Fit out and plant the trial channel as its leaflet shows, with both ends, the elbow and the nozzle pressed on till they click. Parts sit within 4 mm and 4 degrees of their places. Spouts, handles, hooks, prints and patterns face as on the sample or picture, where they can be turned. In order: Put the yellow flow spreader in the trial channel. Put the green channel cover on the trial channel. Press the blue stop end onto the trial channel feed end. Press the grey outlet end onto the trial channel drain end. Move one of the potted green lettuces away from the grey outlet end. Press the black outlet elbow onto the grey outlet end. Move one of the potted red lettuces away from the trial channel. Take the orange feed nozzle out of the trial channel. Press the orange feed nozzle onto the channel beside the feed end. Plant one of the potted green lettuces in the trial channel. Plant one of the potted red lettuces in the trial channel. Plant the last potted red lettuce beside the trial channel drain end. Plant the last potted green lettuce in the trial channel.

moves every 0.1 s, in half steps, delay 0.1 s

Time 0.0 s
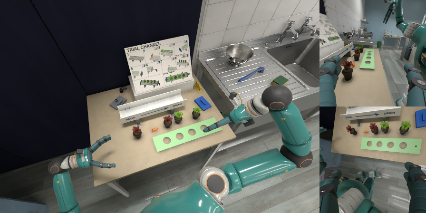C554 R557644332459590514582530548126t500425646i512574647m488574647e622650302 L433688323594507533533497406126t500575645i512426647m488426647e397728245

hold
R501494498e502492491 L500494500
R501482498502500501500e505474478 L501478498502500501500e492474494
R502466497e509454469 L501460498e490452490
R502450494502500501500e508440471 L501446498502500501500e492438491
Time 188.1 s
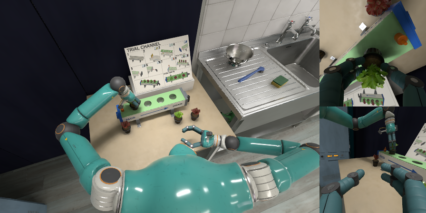C554 R528695345403507522520484597034t500474645i512525646m488525647e649663306 L454690397512596526409500542031t500525645i512476647m488477646e397654330

L500522500
L500512500
L502508501
hold
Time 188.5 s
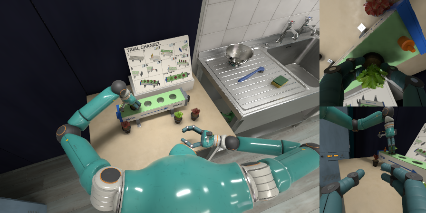C554 R528695345403507522520484597034t500474645i512525646m488525647e649663306 L453695397512596526409500543031t500525645i512476647m488477646e396657329

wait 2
L498500499t500498500i500501500m500501500
Lt500499500i500501500m500500501
Lt500502500i500498500m500498500
Lt500503500i500497500m500497500
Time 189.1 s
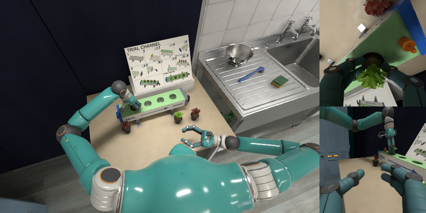C554 R528695345403507522520484597034t500474645i512525646m488525647e649663306 L454696397512596526409500543032t500525645i512476647m488477647e396657329

Lt500504500i500496500m500496500
L500496497t500508500i500492500m500491500
L496484489t500513500i500486500m500486500
L491470480
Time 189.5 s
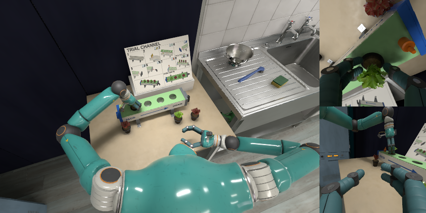C554 R528695345403507522520484597034t500474645i512525646m488525647e649663306 L453695397512596526409500542045t500532645i512470647m488470647e396657329

L485450470
L481442459
L482468442500488500500i500499500
L482506427501476498500m500499500
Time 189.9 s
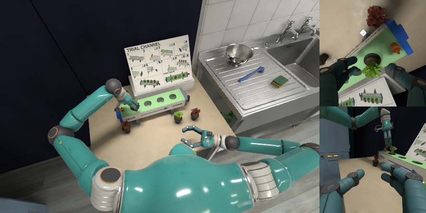C554 R528695345403507522520484597034t500474645i512525646m488525647e649663306 L450685389512596527409499541063t500541645i512460647m488461647e392652325

L477534423503470500500
L470548425503468500500
L467550430502468497500e462492429
L467548438502470497500e468488431
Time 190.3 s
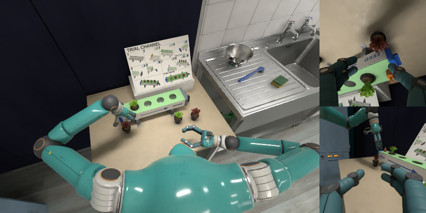C554 R528695345403507522520484597034t500474645i512525646m488525647e649663306 L445693373506595531402499520063t500541645i512460647m488460647e384651313

L476546460501478498500
L487542484500486500500
L497528498500494500500
L500508500
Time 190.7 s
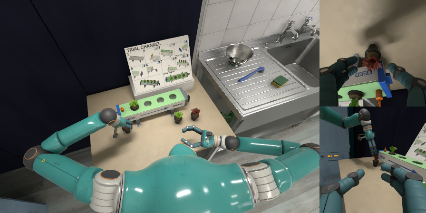C554 R528695344403507522520484597034t500474645i512525646m488525647e649663306 L440702366502594533400500505063t500541645i512460647m488460647e379651302

hold
hold
L499520507
L500538516
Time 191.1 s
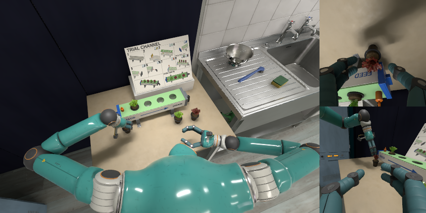C554 R528695344403507522520484597034t500474645i512525646m488525647e649663306 L440703366502594533400500505063t500541645i512460647m488460647e379652302

L501550521
L503550522
L501542518
L500528513
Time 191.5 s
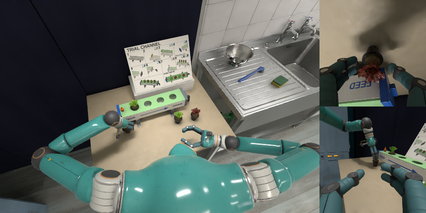C554 R528695345403507522520484597034t500474645i512525646m488525647e649663306 L440713370502594533400500505063t500541645i512460647m488460647e381658304

L501514506
L502506501
hold
hold
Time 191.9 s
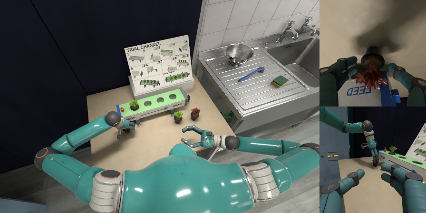C554 R528695345403507522520484597034t500474645i512525646m488525647e649663306 L440716372501594533400500505063t500541645i512460647m488460647e382661304

Lt500496500i500504500m500504500
Lt500488500i500512500m500512500
Lt500488500i500512500m500512500
Lt500488500i500512500m500512500
Lt500488500i500512500m500512500
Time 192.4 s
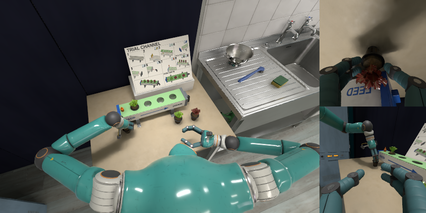C554 R528695345403507522520484597034t500474645i512525646m488525647e649663306 L440716372501594533400500505042t500530646i512470647m488471647e382661305

Lt500498499i500502499m500502499
Lt500497499i500503499m500502499
Lt500495499i500506499m500503499
L501498498i500505499
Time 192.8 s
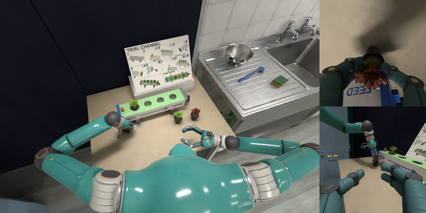C554 R528695345403507522520484597034t500474645i512525646m488525647e649663306 L440716372501594533400500505033t500526645i512474647m488476646e382661304

L506486487t500495499
L513472474
L523446477498506499500m500504499
L532424489496510499500
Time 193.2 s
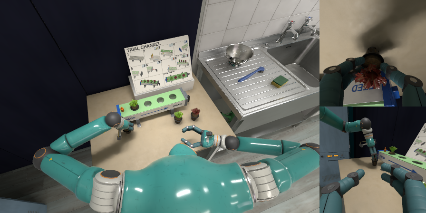C554 R528695345403507522520484597034t500474645i512525646m488525647e649663306 L442712368502594533400500506030t500524645i512476646m488476647e381660304

L537412504496512499500e513466544
L541412520496514499500e522468556
L546416532497516500500
L553424542497516500500
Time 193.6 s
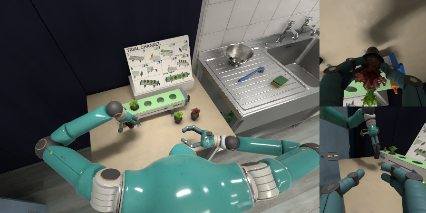C554 R528695345403507522520484597034t500474645i512525646m488525647e649663306 L451693370506595530401501516030t500524645i512476646m488476647e384653313

L560440553497516500500
L565454562499516502500
L566466571500516503500
L560476579500518503500
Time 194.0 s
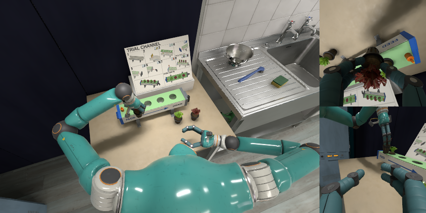C554 R528695345403507522520484597034t500474645i512525646m488525647e649663306 L464680382508596527404501527030t500524645i512476646m488476647e396650329

L545488585500518500500
L531500586500518500500
L518514571500514500500
L510522549503510500500
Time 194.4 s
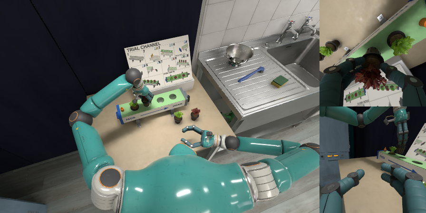C554 R528695345403507522520484597034t500474645i512525646m488525647e649663306 L473679400511596525408500540030t500524645i512476646m488476647e410649342

L503516525503504500500
hold
L498500499
hold
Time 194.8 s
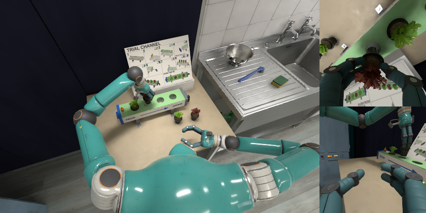C554 R528695345403507522520484597034t500474645i512525646m488525647e649663306 L474681404512596525410500543030t500524645i512476646m488476647e413650344

L498504499
L498512499501500498500
L496524499501500496500
L496532499
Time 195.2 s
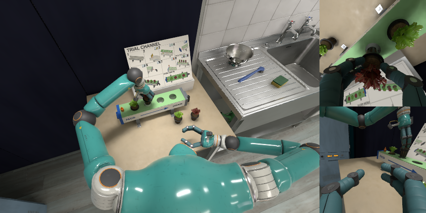C554 R528695345403507522520484597034t500474645i512525646m488525647e649663306 L474683404513596526410500543030t500524645i512476646m488476647e413650343

L498538499
L501540498
L501538498
L500528500
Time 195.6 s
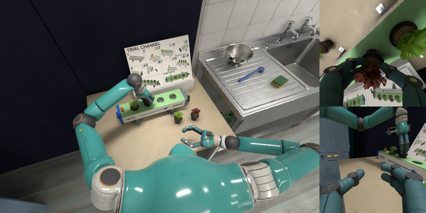C554 R528695345403507522520484597034t500474645i512525646m488525647e649663306 L473692404513596526410501543030t500524645i512476646m488476647e411655342

L500522500
L500514500
L500508500
hold
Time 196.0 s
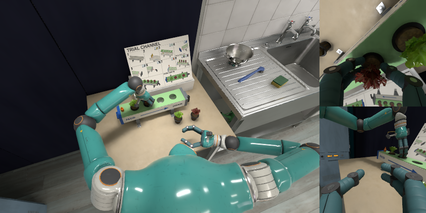C554 R528695345403507522520484597034t500474645i512525646m488525647e649663306 L473696404513596526410501543030t500524645i512476646m488476647e411657341

hold
Lt500497499i500501500m500503499
L498500499t500499500m500501500
Lt500501500i500499500m500499500
Lt500502500i500498500m500498500
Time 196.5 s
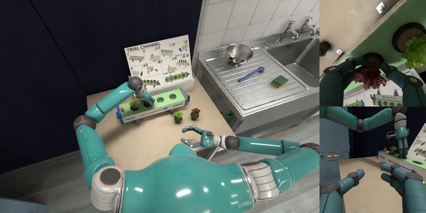C554 R528695345403507522520484597034t500474645i512525646m488525647e649663306 L473696404513596526410501543031t500524645i512476646m488476647e411658341

Lt500503500i500496500m500496500
L498496499t500505500i500495500m500495500
L495484491t500512500i500488500m500489500
L489468478t500514500i500488500m500488500
L485446468t500510500m500490500
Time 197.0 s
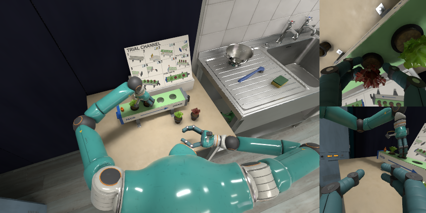C554 R528695345403507522520484597034t500474645i512525646m488525647e649663306 L473695403513596526409501542044t500531646i512470647m488470647e410657340

L490434464i500495500
L528444471498506499500
L569466484497512498500
L595488494497514498500
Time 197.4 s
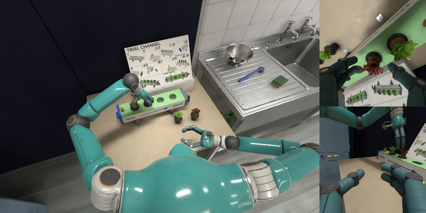C554 R528695344403507522520484597034t500474645i512525646m488525647e649663306 L473682396514595526410502544063t500540646i512461647m488460647e408652340

L598504496497514498500
L597516493498516496500
L597524491500516497500
L593532490502514497500
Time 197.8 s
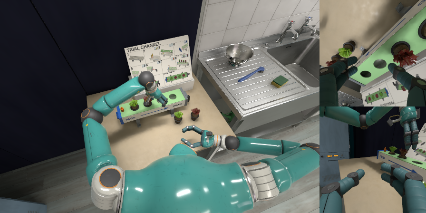C554 R528695345403507522520484597034t500474645i512525646m488525647e649663306 L494682395519596522416505554063t500541646i512461647m488460647e421652348

L591536488502514497500
L591540488504514498500
L592536487504514498500
L594532488504514498500
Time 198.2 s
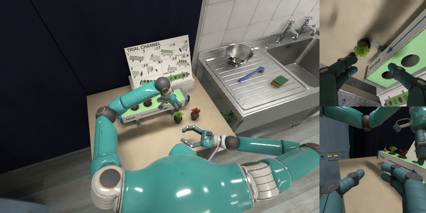C554 R528695345403507522520484597034t500474645i512525646m488525647e649663306 L514690392522595521422504563063t500541646i512460647m488460647e435656352

L594530491504514501500
L592528494506514502500
L585528496506514502500
L566528501504510501500
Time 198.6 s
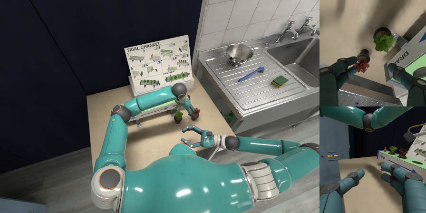C554 R528695345403507522520484597034t500474645i512525646m488525647e649663306 L535697390524595522429502570063t500541646i512460647m488460647e452658354

L546530503502506501500
L522518505
hold
L500500500
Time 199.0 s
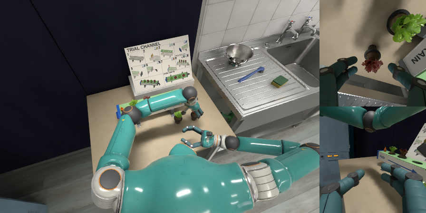C554 R528695345403507522520484597034t500474645i512525646m488525647e649663306 L545703391524595522433499574063t500541646i512460647m488460647e462659354

hold
L500504500
L505518504
L511536509
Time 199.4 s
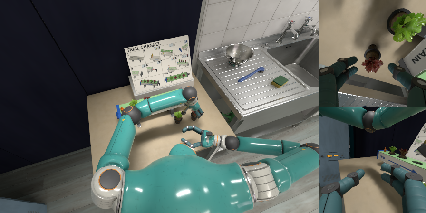C554 R528695345403507522520484597034t500474645i512525646m488525647e649663306 L545703391524595522433500574063t500541646i512460647m488460647e462659354

L514548514
L516550515
L514540511
L509530507
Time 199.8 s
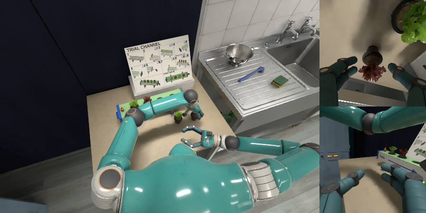C554 R528695345403507522520484597034t500474645i512525646m488525647e649663306 L548712394524595522433500574063t500541646i512460647m488460647e466663352

L505516504
hold
hold
Lt500496500i500504500m500504500
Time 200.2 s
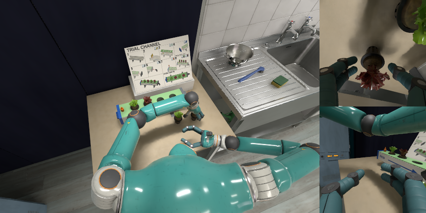C554 R528695345403507522520484597034t500474645i512525646m488525647e649663306 L550716395524595522433499574063t500541646i512460647m488460647e468664351

Lt500488500i500512500m500512500
Lt500488500i500512500m500512500
Lt500488500i500512500m500512500
Lt500488500i500512500m500513500
Lt500497499i500502499m500503499
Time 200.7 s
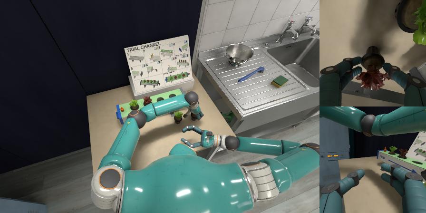C554 R528695345403507522520484597034t500474645i512525646m488525647e649663306 L550716395524595522433499574039t500528646i512472647m488472647e467664351

Lt500497499i500503499m500501499
Lt500497498
L502496501t500494499i500505499m500504499
L499478502
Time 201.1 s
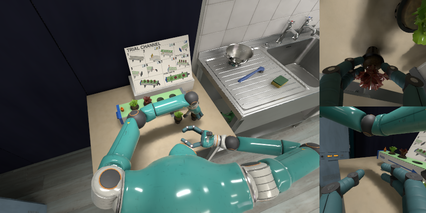C554 R528695345403507522520484597034t500474645i512525646m488525647e649663306 L549716395524595522433500574033t500525645i512474647m488476646e467664351

L497456500500498500500i500504500
L486430499499492502500t500498500i500503500m500505500
L471414498498486503500i500502500m500504500
L459408500496482502500m500504499
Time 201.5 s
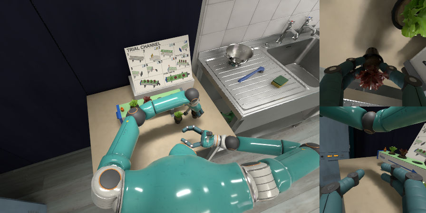C554 R528695345403507522520484597034t500474645i512525646m488525647e649663306 L548707395523595522431500572029t500523645i512477646m488477647e466660353

L450410508496482502500
L445416528496480502500
L444428545496480502500
L440444562498480503500t500497499
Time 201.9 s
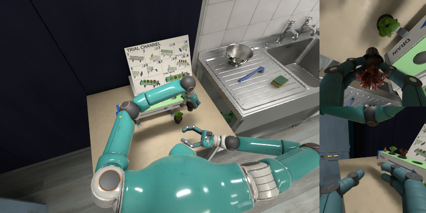C554 R528695345403507522520484597034t500474645i512525646m488525647e649663306 L538688397519595523422501562029t500523646i512477646m488477647e460650355

L437458573499482502500
L431478570500480500500
L427494562502480501500t500498499
L440512547502486501500
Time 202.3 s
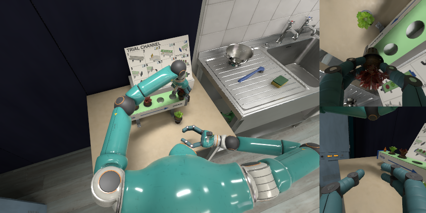C554 R528695345403507522520484597034t500474645i512525646m488525647e649663306 L524678411515596524413501550029t500523645i512477646m488477647e456643356

L459522529502490501500
L480518512
L495506503
hold
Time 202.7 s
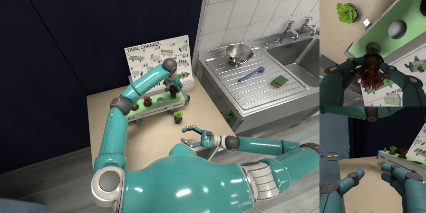C554 R528695345403507522520484597034t500474645i512525646m488525647e649663306 L514681418512596526410500543029t500523645i512478646m488477647e452644356

hold
L500514497499500507500
L498526496500500510500
L500534497499500507500
L498538499
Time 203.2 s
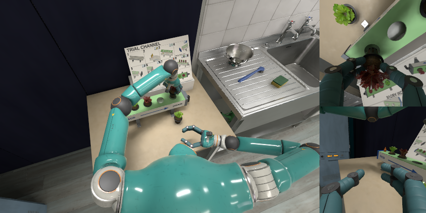C554 R528695345403507522520484597034t500474645i512525646m488525647e649663306 L514684418508596526410496543029t500523645i512478646m488477647e453645356

L498540499
L500538500
L500530500
L500522500
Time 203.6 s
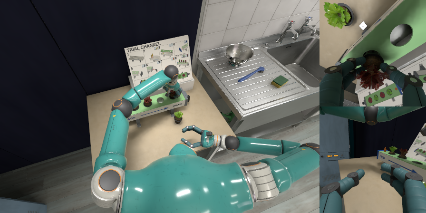C554 R528695345403507522520484597034t500474645i512525646m488525647e649663306 L514692417507596525410495543029t500523645i512478646m488477647e453649356

L500514500
L500508500
hold
hold
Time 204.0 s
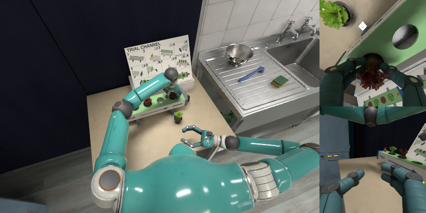C554 R528695344403507522520484597034t500474645i512525646m488525647e649663306 L514695418507596526410496543029t500524645i512478646m488477646e453650355

Lt500499500m500501500
L500502497t500499500i500500501m500500501
Lt500501500i500498500m500498500
Lt500503500i500497500m500497500
Lt500504500i500495500m500495500
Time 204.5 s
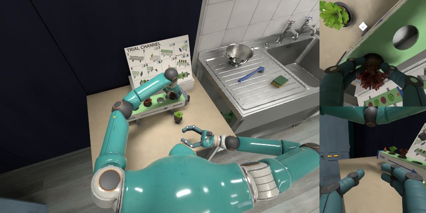C554 R528695345403507522520484597034t500474645i512525646m488525647e649663306 L514696417507596525410496543031t500525645i512477646m488477646e453651355

L498498499t500508500i500490500m500491500
L496486489t500514500i500481500m500484500
L493470479i500486500m500487500
L491448467i500493500m500492500
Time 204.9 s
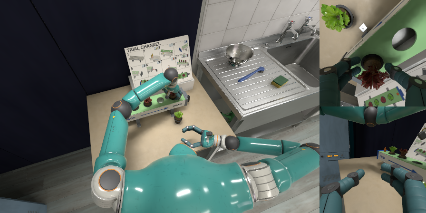C554 R528695345403507522520484597034t500474645i512525646m488525647e649663306 L513694416507596525410495543054t500536645i512464647m488465647e452650355

L491440457500502500500
L498472445501512498500
L507516431501524496500
L513544429501530493500e462550487
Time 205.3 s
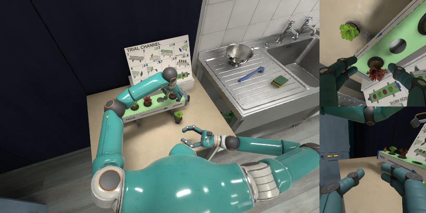C554 R528695344403507522520484597034t500474645i512525646m488525647e649663306 L513686405510596526412496548063t500541645i512460647m488460647e445647355

L518552430502532494500e467554487
L515548430502532494500
L510540433502530494500
L509536453501524496500
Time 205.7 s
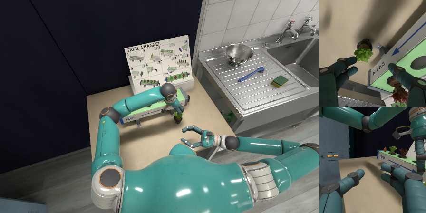C554 R528695345403507522520484597034t500474645i512525646m488525647e649663306 L516697390520595524426498567063t500541645i512460647m488460647e437658352

L509538476500514497500
L508522493500506497500
L503508500
hold
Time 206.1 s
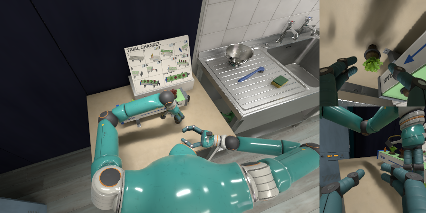C554 R528695345403507522520484597034t500474645i512525646m488525647e649663306 L518703385524594523433499574063t500541645i512460647m488460647e434663350

hold
L506518505
L513538510499502502500
L516550512
L516550515
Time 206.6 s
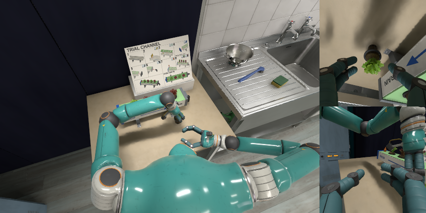C554 R528695344403507522520484597034t500474645i512525646m488525647e649663306 L519707386524595522433499574063t500541645i512460647m488460647e435665350

L513542513
L511530509
L506514505
hold
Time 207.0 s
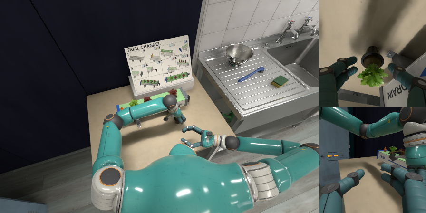C554 R528695345403507522520484597034t500474645i512525646m488525647e649663306 L522716389523595522433499574063t500541645i512460647m488460647e439669349

hold
Lt500496500i500504500m500504500
Lt500488500i500512500m500512500
Lt500488500i500512500m500512500
Lt500488500i500512500m500512500
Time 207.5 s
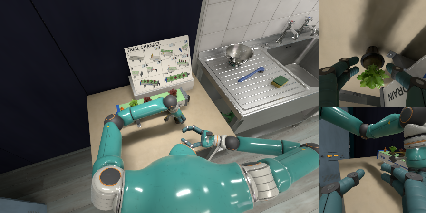C554 R528695345403507522520484597034t500474645i512525646m488525647e649663306 L522716389523595522433499574050t500534646i512467647m488467647e439669349

Lt500488500i500512500m500512500
Lt500498500i500502500m500502500
L500502500t500497499i500503499m500501499
hold
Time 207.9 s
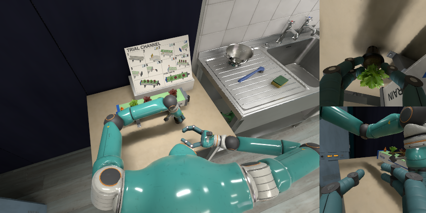C554 R528695345403507522520484597034t500474645i512525646m488525647e649663306 L522716389523595522433499574034t500526646i512474647m488476647e439669349

L500498500t500494499i500506499m500504500
L498482499
L497458500
L493432502t500497499i500502500m500504499
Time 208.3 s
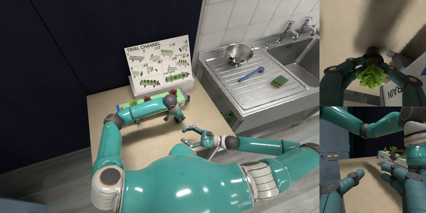C554 R528695345403507522520484597034t500474645i512525646m488525647e649663306 L522714389523595522433499574029t500523645i512477646m488476647e439669350

L488416503499498502500
L481408505499498504500
L474406507499500504500
L462412518
